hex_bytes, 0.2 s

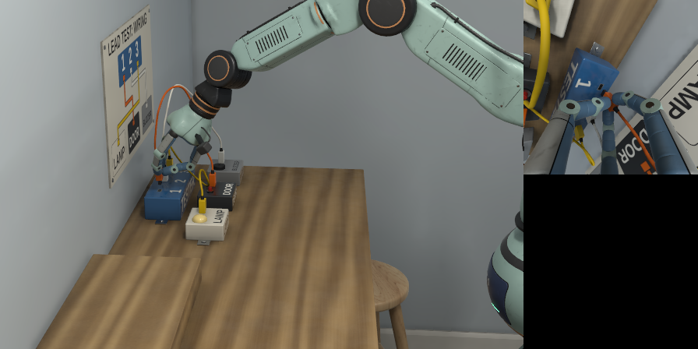R -203 607 1687, -55 83 4, -83 -55 8, 9, tips 0 -8 143, 13 3 145, -15 4 145. Base. Camera 1557, 0 34 94, 100 0 0

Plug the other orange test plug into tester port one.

8007FA80C800800800FFB800800800800800800800800800800800800
